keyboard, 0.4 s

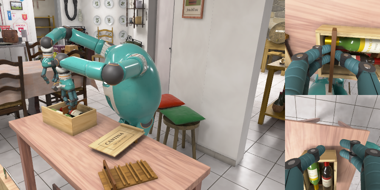R -563 403 1407, 0 100 2, 55 -1 83, 28, tips 0 -23 146, 12 22 146, -12 22 147. L -361 449 1116, 7 100 4, -81 3 58, 3, tips 0 11 145, 12 -9 146, -12 -9 146. Base. Camera 1441, 1 33 95, 100 -3 0

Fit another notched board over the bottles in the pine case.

L> d9 f9 w16 x3
